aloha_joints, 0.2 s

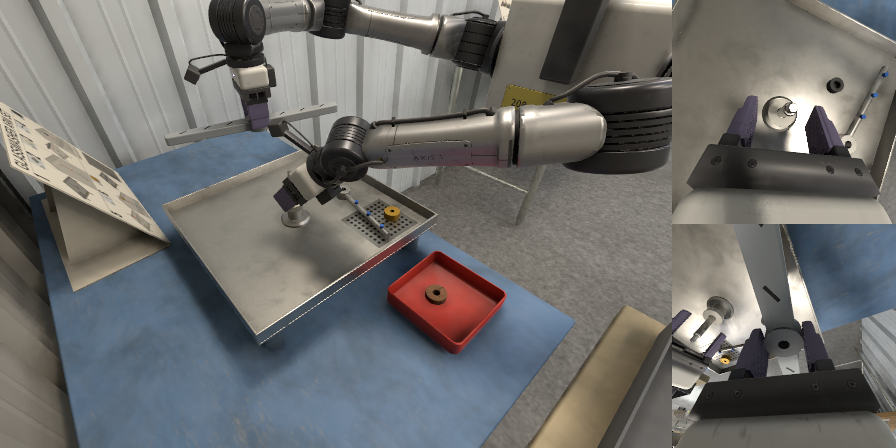R joints 107 47 -100 77 100 -95 -137, 603 -360 235, 0 0 -100, -25 -97 0, 43. L joints 97 -3 -109 60 125 -35 153, 628 -196 144, 18 -68 -71, -97 -26 0, 60. Torso joints 239. Camera 895 267 506, -47 -60 -64, -77 63 -3
[1.691, -0.058, -1.903, 1.039, 2.177, -0.605, 2.678, 0.64, 1.865, 0.828, -1.740, 1.342, 1.753, -1.664, -2.384, 0.46, 0.239]

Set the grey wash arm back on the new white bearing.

[1.773, 0.060, -1.906, 1.207, 2.169, -0.602, 2.733, 0.64, 1.862, 0.809, -1.738, 1.344, 1.756, -1.660, -2.284, 0.30, 0.240]
